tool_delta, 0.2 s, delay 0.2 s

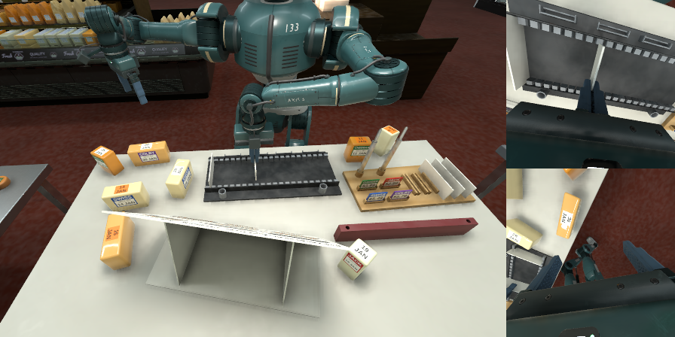R -397 362 689, 1 100 0, -70 1 72, 110. L -5 503 520, 1 100 -1, 100 -1 5, 2. Base. Camera 595, -1 73 69, 100 2 0

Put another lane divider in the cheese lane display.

R500500500 L507492514500500501498 B500500500
